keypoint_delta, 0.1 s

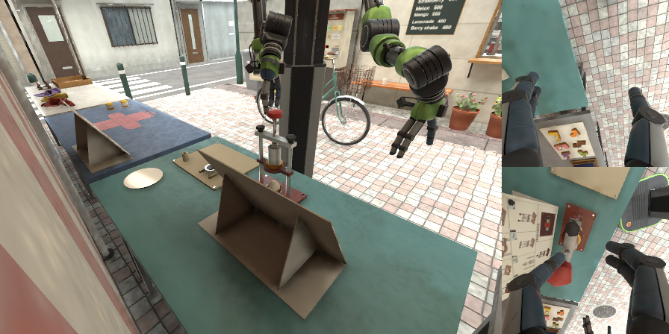R 56 233 775, 1 100 0, 38 0 93, 60, tips 0 -39 146, 12 38 147, -12 38 146. L 474 325 628, 0 100 0, 90 0 43, 126, tips 0 75 145, 12 -74 147, -12 -74 147. Base. Camera 1358, -2 52 85, 100 4 0

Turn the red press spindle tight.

R548500496501501496497501507t500500500i500500500m500500500 L500500499499500501499500501 B500500499
